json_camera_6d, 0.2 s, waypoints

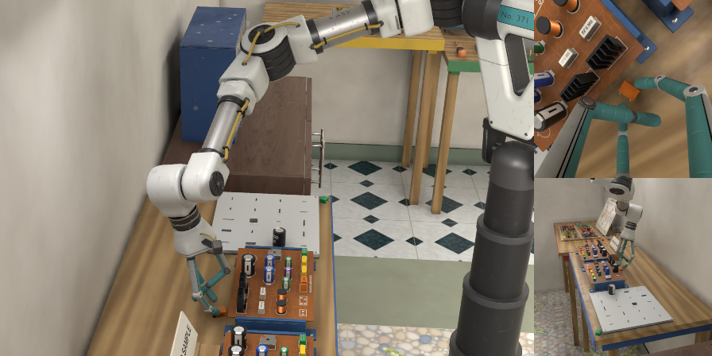R -95 253 1726, 29 82 49, -94 35 -2, 50, tips 0 46 164, 21 12 200, -21 12 199. Base. Camera 1033, 2 -89 -45
{"arm": {"position": [-0.095, 0.253, 1.726], "rotation": [0.191, 0.452, -0.872, -0.937, 0.348, -0.025], "gripper": 0.050, "thumb": [0.000, 0.046, 0.164], "index": [0.021, 0.012, 0.200], "middle": [-0.021, 0.012, 0.199]}, "base": [0.000, 0.000, 0.000]}

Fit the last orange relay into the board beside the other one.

{"arm": {"position": [-0.095, 0.266, 1.733], "rotation": [0.191, 0.452, -0.872, -0.937, 0.347, -0.026], "gripper": 0.050, "thumb": [0.000, 0.046, 0.164], "index": [0.021, 0.013, 0.200], "middle": [-0.021, 0.012, 0.199]}, "base": [0.000, 0.000, 0.000]}
